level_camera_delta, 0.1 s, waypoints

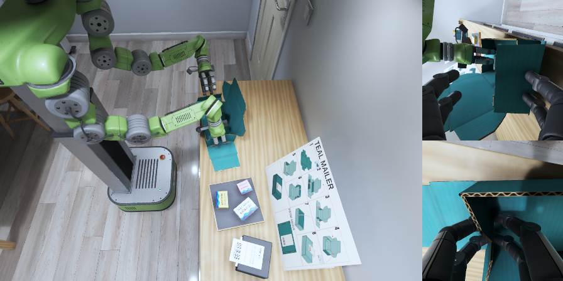R 36 998 596, 16 99 -2, -22 6 97, 0, tips 19 -9 146, 18 4 145, -18 4 145, -18 -9 146. L -12 895 812, 21 43 -88, -10 91 41, 97, tips 19 56 147, 18 -57 147, -18 -57 147, -18 57 146. Base. Camera 1867, 0 86 51, 100 1 0

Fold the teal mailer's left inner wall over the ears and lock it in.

R497513500501499501500t500526485i500466476m500468478r500536476 L502500491498500500501t500500500i500500500m500500500r500500500 B500500500
